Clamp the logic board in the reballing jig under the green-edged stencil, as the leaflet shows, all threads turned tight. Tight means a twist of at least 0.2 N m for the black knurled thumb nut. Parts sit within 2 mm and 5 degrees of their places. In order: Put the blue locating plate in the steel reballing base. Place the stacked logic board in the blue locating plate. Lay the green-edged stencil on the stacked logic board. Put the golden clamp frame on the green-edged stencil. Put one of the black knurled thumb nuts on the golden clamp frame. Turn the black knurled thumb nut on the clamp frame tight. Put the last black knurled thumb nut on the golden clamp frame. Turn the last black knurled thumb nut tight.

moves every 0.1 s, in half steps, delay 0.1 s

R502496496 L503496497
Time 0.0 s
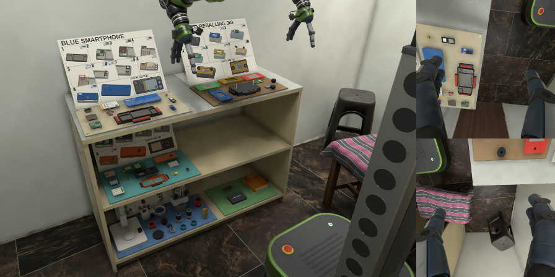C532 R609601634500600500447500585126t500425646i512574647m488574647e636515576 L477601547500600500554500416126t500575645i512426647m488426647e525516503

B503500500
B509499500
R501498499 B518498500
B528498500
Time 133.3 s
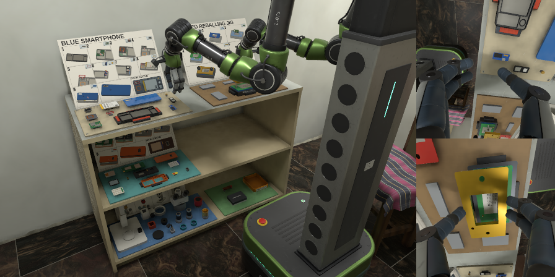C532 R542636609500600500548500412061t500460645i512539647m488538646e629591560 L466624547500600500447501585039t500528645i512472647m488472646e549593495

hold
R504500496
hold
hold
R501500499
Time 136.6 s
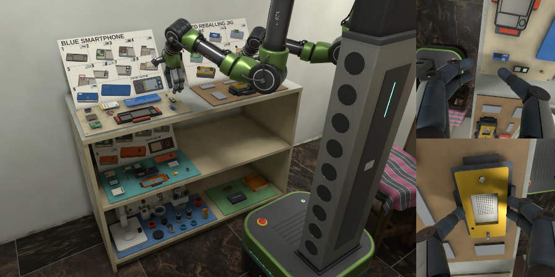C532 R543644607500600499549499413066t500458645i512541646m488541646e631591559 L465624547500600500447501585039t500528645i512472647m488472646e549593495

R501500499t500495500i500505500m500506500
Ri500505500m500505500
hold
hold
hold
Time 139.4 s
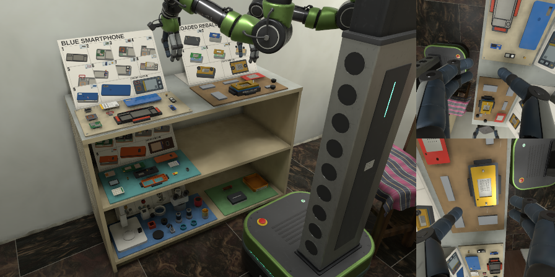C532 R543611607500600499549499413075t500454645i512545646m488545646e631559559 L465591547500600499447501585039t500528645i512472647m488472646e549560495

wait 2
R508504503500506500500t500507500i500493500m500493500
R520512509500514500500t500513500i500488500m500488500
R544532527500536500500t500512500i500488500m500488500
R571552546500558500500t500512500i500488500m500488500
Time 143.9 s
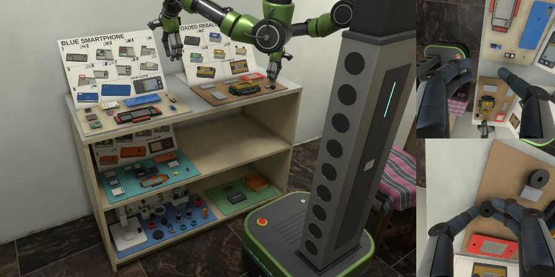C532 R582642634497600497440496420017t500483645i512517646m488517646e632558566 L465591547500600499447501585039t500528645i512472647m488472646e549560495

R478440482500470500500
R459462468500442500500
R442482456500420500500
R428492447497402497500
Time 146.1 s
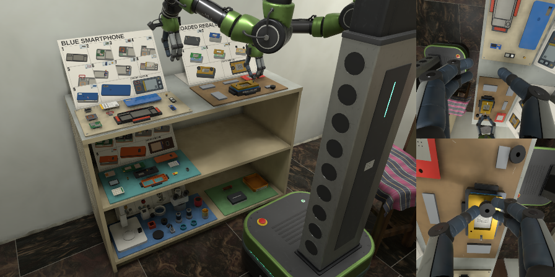C532 R553635613503600496565495424017t500483645i512517646m488517646e635559559 L465591547500600500447501585039t500528645i512472647m488472646e549560495

R501512499
R501512499
R503512500
R503512500
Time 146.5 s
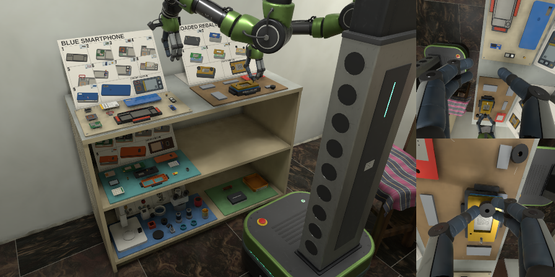C532 R553637613503600497565496424017t500483645i512517646m488517646e635559559 L465591547500600499447501585039t500528645i512472647m488472646e549560495

R503512500
R501508499
hold
R501498499
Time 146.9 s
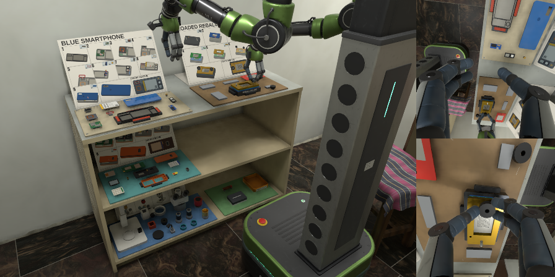C532 R553639613503600497565496424017t500483645i512517646m488517646e635559559 L465591547500600500447501585039t500528645i512472647m488472646e549560495

hold
hold
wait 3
R504500499500530500500
R504500499500564500500
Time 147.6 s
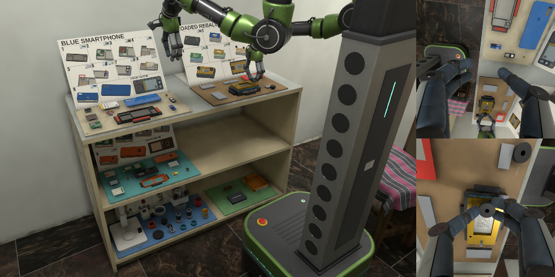C532 R553639613502600497563496422017t500483645i512517646m488517646e635559559 L465591547500600499447501585039t500528645i512472647m488472646e549560495

R506500497500602500500
R504500499500626500500
R504500499500642500500
R504500499503648500500
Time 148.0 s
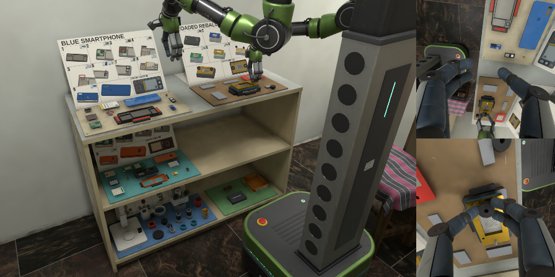C532 R553639613500600494505494400017t500482645i512516646m488516646e629558561 L465591547500600499447501585039t500528645i512472647m488472646e549560495

R504498499501650499500
R504498499501650499500
R504500499500650497500
R503500497500650497500
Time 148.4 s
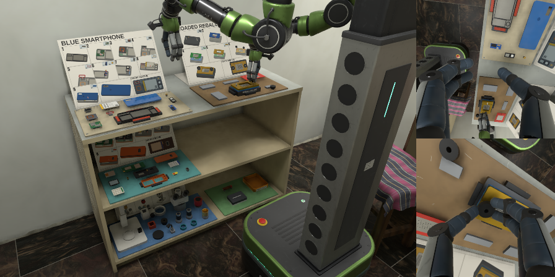C532 R553639613495600497430494429017t500482645i512516646m488516646e617555566 L465591547500600499447501585039t500528645i512472647m488472646e549560495

R504498496499650496500
R504498496497650497500
R503498497497650497500
R503500497499650499500
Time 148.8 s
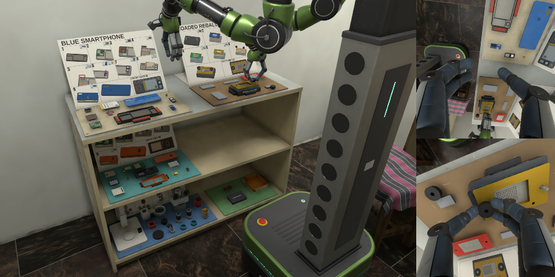C532 R554639613495600501400495505017t500482645i512516646m488516646e609550573 L465591547500600499447501585039t500528645i512472647m488472646e549560495

R502500496497650500500
R502498496497650500500
R500500497497650500500
R500500497496650501500
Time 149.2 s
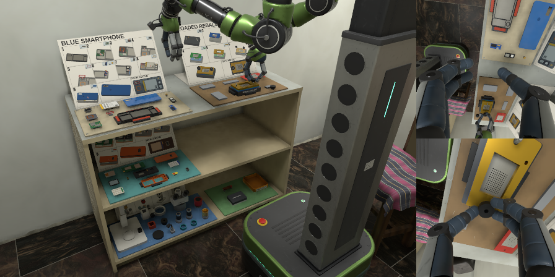C532 R553639612497600505429494570017t500482645i512516646m488516646e609549578 L465591547500600500447501585039t500528645i512472647m488472646e549560495

R500500497496650501500
R500498500497650503500
R500500500497650503500
R500500500497650503500
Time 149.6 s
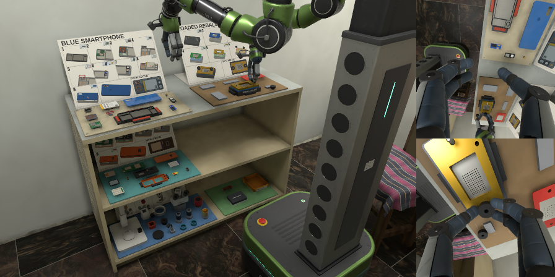C532 R553639612502600505515495599017t500482645i512516646m488516646e618553575 L465591547500600500447501585039t500528645i512472647m488472646e549560495

R500500500498650504500
R500500500500650503500
R501500501500652503500
R501498501500650503500
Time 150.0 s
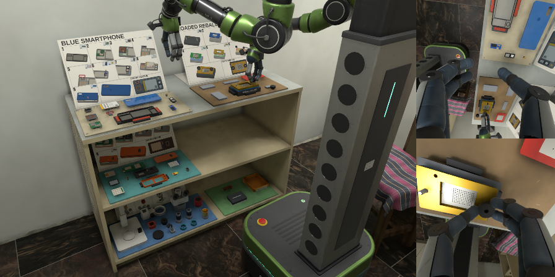C532 R553639612505600502584494555017t500482645i512516646m488516646e628557568 L465591547500600500447501585039t500528645i512472647m488472646e549560495

R501498501501642504500
R501500501501634504500
R501500501501604504500
R501498501503564503500
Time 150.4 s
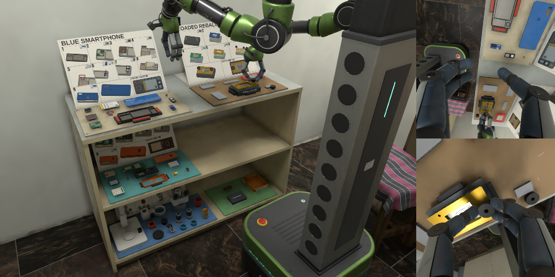C532 R553639613506600498599494490017t500482645i512516646m488516646e634559561 L465591547500600499447501585039t500528645i512472647m488472646e549560495

hold
hold
hold
hold
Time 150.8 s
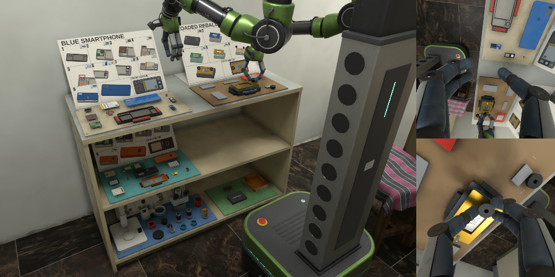C532 R553639613504600498595495470017t500482645i512516646m488516646e635559560 L465591547500600499447501585039t500528645i512472647m488472646e549560495

R503500500501500501500
hold
hold
R503498500500496500500t500506499i500497500m500496499
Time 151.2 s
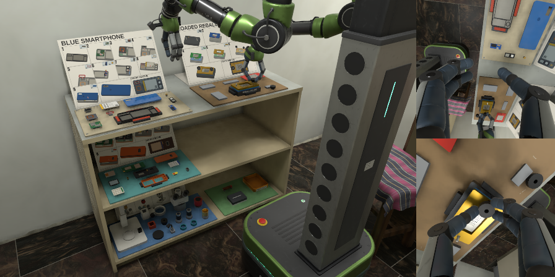C532 R553639613504600499595496470017t500482645i512516646m488516646e636559560 L465591547500600500447501585039t500528645i512472647m488472646e549560495

R501498499500488500500t500502500i500499500m500499500
R501498499500460500500t500499500i500501500m500501500
R503498497500428500500t500498500i500502500m500502500
R503498497500392500500t500497500i500503500m500504500
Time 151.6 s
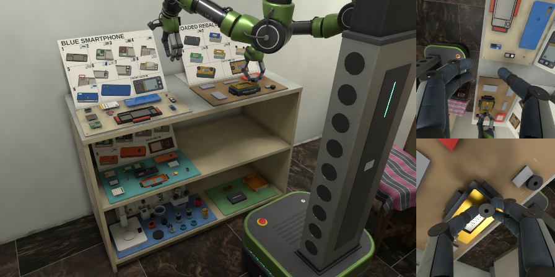C532 R553639613504600499598496482020t500480645i512517646m488517646e635559561 L465591547500600500447501585039t500528645i512472647m488472646e549560495

R501496499500366500500m500503500
R500496497499350501500t500499499
R499494499497342503500
R500494497497340503500
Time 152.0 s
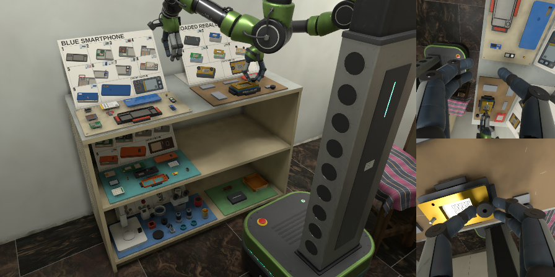C532 R553639613505600503585494553025t500477645i512520646m488520646e628557568 L465591547500600499447501585039t500528645i512472647m488472646e549560495

R500496497499340501500i500501500m500501500
R503496497497340500500i500502500m500502500
R503496497499340499500t500499501
R503496497497340497500
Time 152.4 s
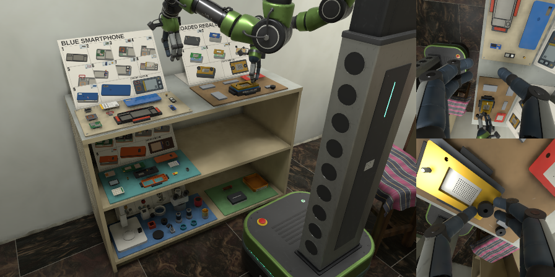C532 R553639613500600506512495599026t500478645i512521646m488521646e617552576 L465591547500600499447501585039t500528645i512472647m488472646e549560495

R504496499499340496500i500501500
R504496499500340497500
R506496500500340497500
R506498500500340497500
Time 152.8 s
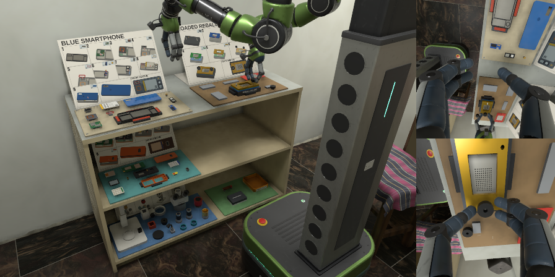C532 R553639613496600504430494571028t500477645i512522646m488522646e609549577 L465591547500600499447501585039t500528645i512472647m488472646e549560495

R504498502502340496500
R504498502503340497500
R504498502503340497500
R504498502504338499500
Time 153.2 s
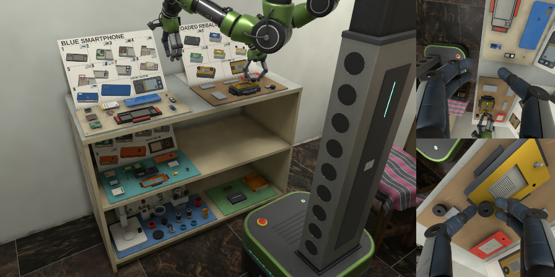C532 R553639613495600499401494490028t500477645i512522646m488522646e610551572 L465591547500600499447501585039t500528645i512472647m488472646e549560495

R501498501504338499500
R501496501503338500500
R501496501503340500500
R501498501504340502500
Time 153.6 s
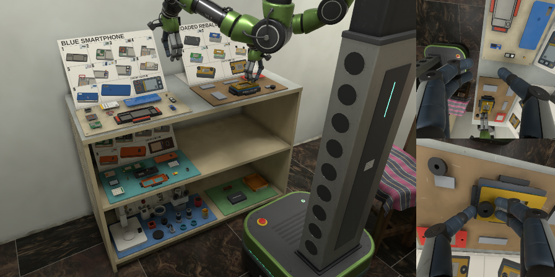C532 R553639613498600494456494410028t500477645i512522646m488522646e621556564 L465591547500600500447501585039t500528645i512472647m488472646e549560495

R501500501506340503500
R500500503504350504500
R498498504504362504500
R496498504504388504500
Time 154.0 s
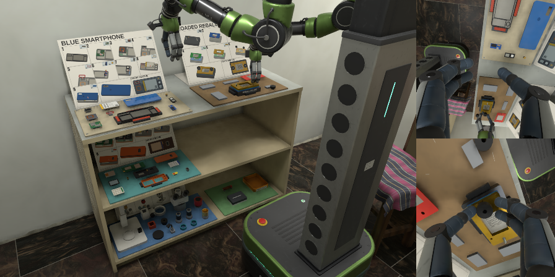C532 R554639612503600494530493405028t500477645i512522646m488522646e632559560 L465591547500600500447501585039t500528645i512472647m488472646e549560495

R497498506505430506500
R500498503504466504500
hold
hold
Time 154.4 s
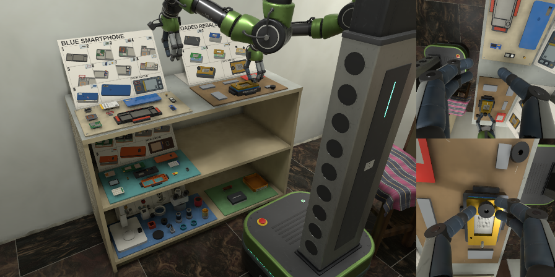C532 R553639613503600497565496424028t500477645i512522646m488522646e635559559 L465591547500600499447501585039t500528645i512472647m488472646e549560495

hold
hold
Rt500503500i500497500m500497500
R500498497t500510500i500490500m500490500
R500498497499502501500t500503499i500498500m500498500
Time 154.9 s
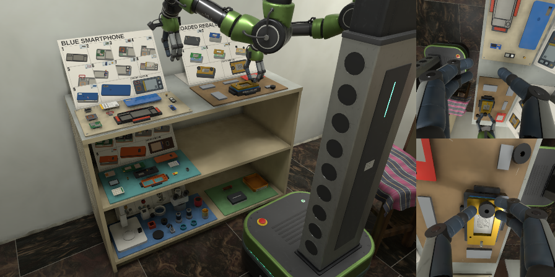C532 R553639613502600497565496424022t500480646i512519647m488519646e635559559 L465591547500600499447501585039t500528645i512472647m488472646e549560495

R500498497499504501500t500502500i500498500m500498500
R501498499500510500500t500503499i500498499m500498499
R501498499500518500500t500508497i500494498m500494498
R503498500500540500500t500512496i500491497m500491497
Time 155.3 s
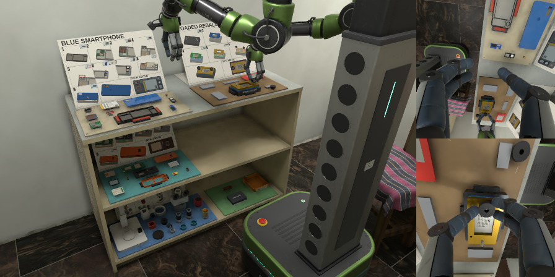C532 R553639613502600496560496420018t500482645i512517646m488517646e635559559 L465591547500600499447501585039t500528645i512472647m488472646e549560495

R504498499499566499500t500513495i500491497m500490497
R504498499499602499500
R504498499500630500500
R504498499501648499500m500493498
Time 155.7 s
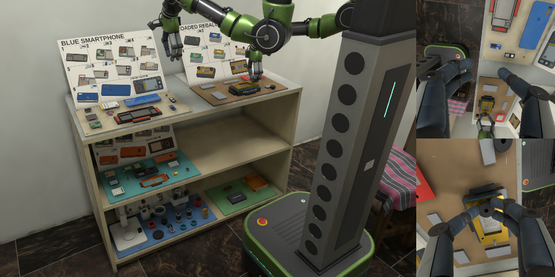C532 R553639613500600494507494400016t500482645i512515646m488516646e630558561 L465591547500600499447501585039t500528645i512472647m488472646e549560495

R504498499501656499500
R506498497501660499500
R504498496501660499500
R504498496500660497500
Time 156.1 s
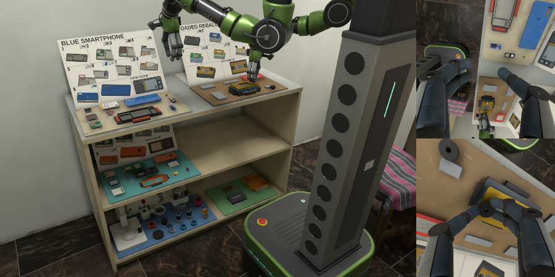C532 R553639613495600497435494424016t500482645i512516646m488516646e619555566 L465591547500600499447501585039t500528645i512472647m488472646e549560495

R503498497499660496500
R502498496497662497500
R502496496497662497500
R502496496497660497500
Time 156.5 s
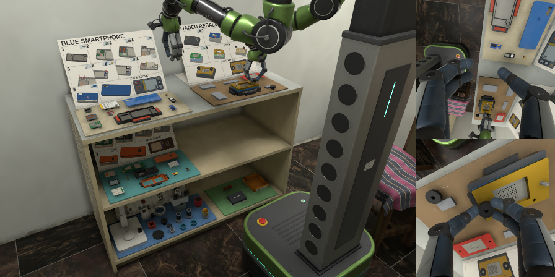C532 R554639613494600502400494503016t500482645i512516646m488516646e609550573 L465591547500600500447501585039t500528645i512472647m488472646e549560495

R500498497496660498500
R500498497497660500500
R500498497497660500500
R499496499496662501500
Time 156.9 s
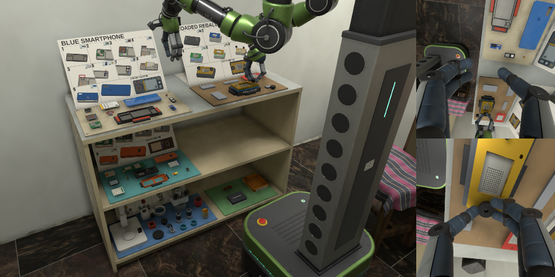C532 R554639612499600506449494586016t500482645i512516646m488516646e610549578 L465591547500600500447501585039t500528645i512472647m488472646e549560495

R499496499497662503500
R499496499497662503500
R497496500497662503500
R499498501498662504500
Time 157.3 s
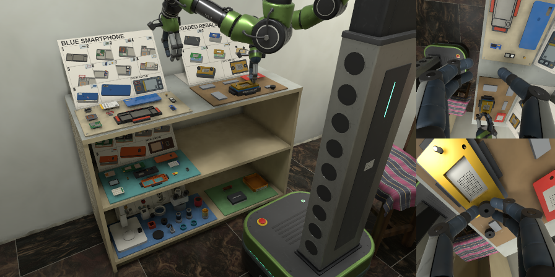C532 R553639612503600505525494597016t500482645i512516646m488516646e619553575 L465591547500600500447501585039t500528645i512472647m488472646e549560495

R499498501498662504500
R500496500500662506500
R501496501501660504500
R501496501501650504500
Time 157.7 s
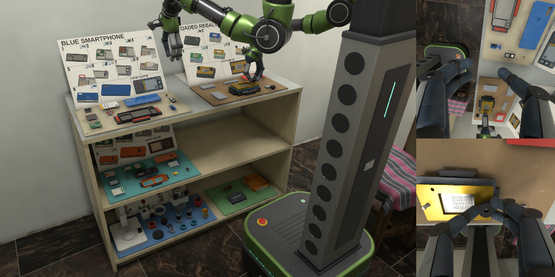C532 R553639612506600501591494540016t500482645i512516646m488516646e630558566 L465591547500600500447501585039t500528645i512472647m488472646e549560495

R501498501501640504500
R501496501503612506500
R500496500503570506500
hold
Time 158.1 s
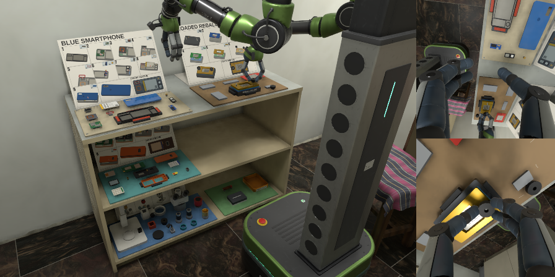C532 R553639613505600498597495476016t500482645i512516646m488516646e635559561 L465591547500600499447501585039t500528645i512472647m488472646e549560495

hold
hold
R500496500501502501500m500492497
hold
hold
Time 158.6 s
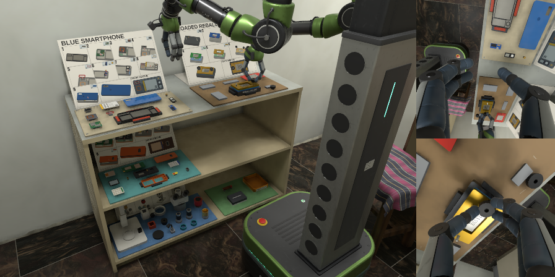C532 R553639613504600498595496470016t500483645i512516646m488516646e635559560 L465591547500600499447501585039t500528645i512472647m488472646e549560495

R503498500500496500500t500509497i500494498m500493498
R503498500500488500500t500503499i500498499m500498499
R501496499500460500500t500499500i500501500m500501500
R503496497500428500500t500498500i500502500m500502500
R503496497500392500500t500497500i500503500m500503500
